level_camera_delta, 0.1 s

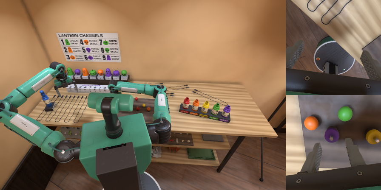R -253 931 966, 0 100 -1, 99 0 14, 46. L -566 708 868, 1 100 0, 87 0 50, 110. Base. Camera 1010, -2 65 76, 100 2 0

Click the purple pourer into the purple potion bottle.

R498508503500491500500 L500500500 B500500500
